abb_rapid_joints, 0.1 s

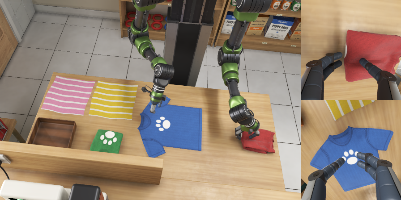R joints -26 -25 132 -28 -78 -135, 336 -151 132, -1 0 -100, -94 34 0, 29, tips 0 -24 146, 12 22 147, -12 22 147. L joints 4 -8 101 -46 -86 -98, 417 340 40, 1 11 -99, 7 99 11, 41, tips 0 30 146, 12 -29 147, -12 -29 147. Torso joints 688. Base. Camera 1111 -173 1356, -56 -1 -83, -7 100 4
T_ROB_R: MoveAbsJ [-26.4,-25.5,131.9,-28.3,-78.2,-134.9], vmax, fine, tool0;
T_ROB_R: g_MoveTo 29.2;
T_ROB_R: Set_thumb [0.0,-24.0,145.6];
T_ROB_R: Set_index [11.5,22.1,146.7];
T_ROB_R: Set_middle [-11.5,22.5,146.5];
T_ROB_L: MoveAbsJ [4.2,-7.8,101.0,-45.9,-86.1,-98.0], vmax, fine, tool0;
T_ROB_L: g_MoveTo 41.4;
T_ROB_L: Set_thumb [0.0,29.7,145.7];
T_ROB_L: Set_index [11.5,-28.8,146.9];
T_ROB_L: Set_middle [-11.5,-28.8,146.9];
Set_torso [688.0];
Set_base [0.0,0.0,0.0];

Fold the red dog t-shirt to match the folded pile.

T_ROB_R: g_MoveTo 28.8;
T_ROB_R: Set_thumb [0.0,-23.7,145.5];
T_ROB_R: Set_index [11.5,22.3,146.6];
T_ROB_L: MoveAbsJ [4.0,-7.7,98.6,-46.5,-84.6,-96.2], vmax, fine, tool0;
T_ROB_L: g_MoveTo 41.0;
T_ROB_L: Set_thumb [0.0,30.1,145.7];
T_ROB_L: Set_index [11.5,-28.5,146.9];
T_ROB_L: Set_middle [-11.5,-29.2,146.9];
